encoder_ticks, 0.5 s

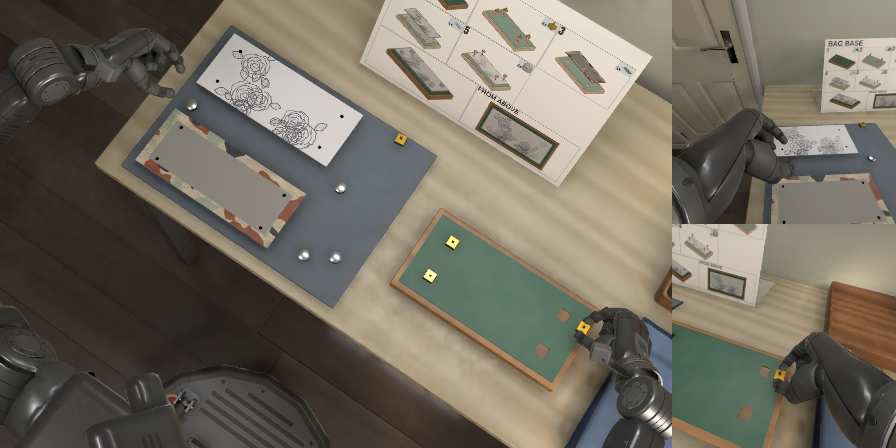R joints 63 60 -61 67 101 -50 4, 583 -393 64, -5 46 -88, 100 0 -5, 5, tips 15 32 124, 15 60 125, 7 45 63, -10 43 56, -22 42 51. L joints 31 68 -9 106 77 -65 48, 507 358 211, 16 -55 -82, -96 -27 0, 15, tips 15 -25 124, 15 -68 126, 7 -44 74, -10 -40 66, -21 -39 60. Torso joints 269. Base. Camera 165 -166 1498, 22 14 -97, 57 -82 1
2760,2732,1354,2815,3202,1476,2090,5,15,32,124,15,60,125,7,45,63,-10,43,56,-22,42,51,2400,2820,1946,3254,2919,1311,2591,15,15,-25,124,15,-68,126,7,-44,74,-10,-40,66,-21,-39,60,269,0,0,2048

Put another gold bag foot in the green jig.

2754,2724,1340,2856,3154,1516,2155,0,16,38,123,16,55,123,7,45,65,-10,43,57,-21,41,52,2400,2820,1946,3254,2919,1311,2591,16,15,-25,125,15,-68,126,7,-44,74,-10,-40,66,-21,-39,60,269,0,0,2048
